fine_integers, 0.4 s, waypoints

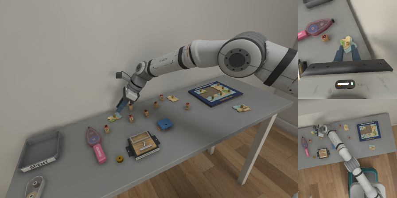R 699 540 57, 7 66 -75, 99 -11 -1, 24. Camera 84 527 465, 83 -19 -53, -28 -96 -9
69921,54037,5664,-19110,-17033,-7194,2368

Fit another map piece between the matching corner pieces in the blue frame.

70445,56889,2146,-19098,-17007,-7245,2368
